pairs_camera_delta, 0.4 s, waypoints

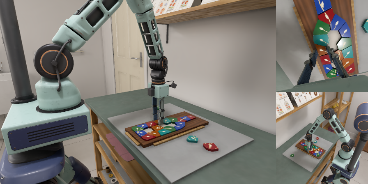R 102 134 877, 3 96 28, 46 23 -86, 41. Base. Camera 419, -3 -96 -27

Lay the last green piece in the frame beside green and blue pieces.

position x=+0 y=-17 z=+0 rotation rx=+0.0 ry=+1.4 rz=+0.4 grip=+15 | base forward=+0 left=+0 turn_left=+0.0
